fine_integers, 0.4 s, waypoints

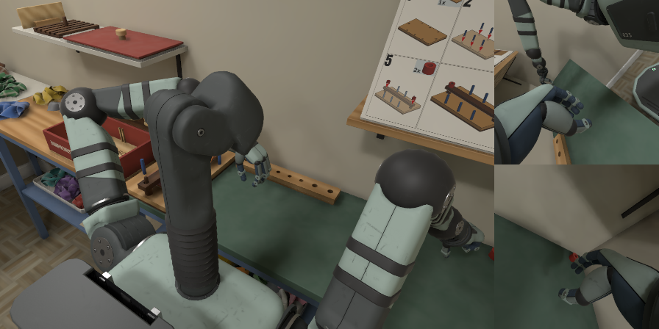R 547 -360 78, 17 -11 -98, 80 -57 20, 40, tips 13 13 104, 20 66 106, 6 66 106, -8 33 55. L 367 108 195, -1 -1 -100, 0 100 -1, 20, tips 13 -22 105, 17 -56 105, 4 -55 105, -10 -56 102. Base. Camera -173 -231 694, 68 44 -58, 55 -83 2
54671,-36048,7787,26284,13623,1527,3995,1270,1314,10432,2033,6568,10550,572,6569,10556,-842,3340,5515,36711,10844,19482,-77,-31356,82,2038,1301,-2243,10504,1725,-5552,10524,351,-5531,10532,-1030,-5579,10238,0,0,0

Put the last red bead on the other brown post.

56858,-38348,6697,27087,12622,1549,4018,1246,1344,10438,2031,6587,10552,569,6580,10554,-843,3332,5514,36739,10811,19476,-77,-31354,76,2028,1293,-2243,10473,1729,-5555,10558,349,-5524,10534,-1003,-5603,10235,-1,11,1
